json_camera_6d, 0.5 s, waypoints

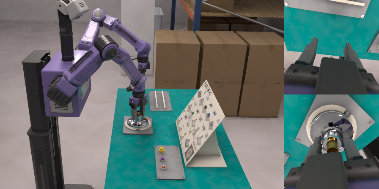R -22 119 1833, -2 91 42, -68 29 -67, 54. L 1 -90 2069, -2 91 42, -4 42 -91, 66. Base. Camera 937, 2 -91 -42
{"right": {"position": [-0.022, 0.119, 1.833], "rotation": [0.733, 0.296, -0.612, -0.680, 0.293, -0.673], "gripper": 0.054}, "left": {"position": [0.001, -0.090, 2.069], "rotation": [0.999, 0.034, -0.024, -0.036, 0.415, -0.909], "gripper": 0.066}, "base": [0.000, 0.000, 0.000]}

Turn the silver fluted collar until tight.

{"right": {"position": [-0.023, 0.116, 1.833], "rotation": [0.999, 0.028, -0.018, -0.028, 0.414, -0.910], "gripper": 0.054}, "left": {"position": [0.000, -0.090, 2.069], "rotation": [0.999, 0.033, -0.026, -0.037, 0.415, -0.909], "gripper": 0.066}, "base": [0.000, 0.000, 0.000]}
